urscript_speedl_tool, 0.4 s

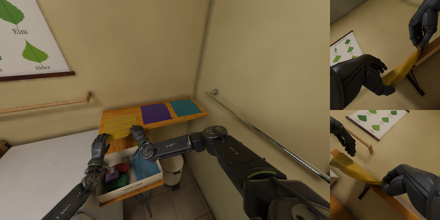R -191 487 456, -46 59 66, -33 -81 48, 0, tips 14 42 101, 18 50 105, 3 47 104, -10 45 103, -24 47 92. L -320 499 403, -8 39 92, 4 92 -38, 47, tips 12 -10 104, 18 -69 105, 3 -69 105, -11 -70 102, -23 -71 92. Base. Head -20 35. Camera 751, 0 58 81, 100 0 0

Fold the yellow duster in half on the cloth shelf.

speedl(in_tool([0.000, 0.000, 0.000, 0.00, 0.00, 0.00]), a=5) # right
rq_move(255) # right
set_thumb([0.000, 0.000, 0.000]) # right
set_index([0.000, 0.000, 0.000]) # right
set_middle([0.000, 0.000, 0.000]) # right
set_ring([0.000, 0.000, 0.000]) # right
set_little([0.000, -0.002, 0.000]) # right
speedl(in_tool([0.001, -0.002, 0.000, 0.01, 0.00, 0.00]), a=5) # left
rq_move(98) # left
set_thumb([0.000, -0.003, 0.000]) # left
set_index([0.000, 0.003, 0.000]) # left
set_middle([0.000, 0.003, 0.000]) # left
set_ring([0.000, 0.003, 0.000]) # left
set_little([0.000, 0.000, 0.000]) # left
set_base([0.000, 0.000, 0.000])
set_head([0.00, 0.00])
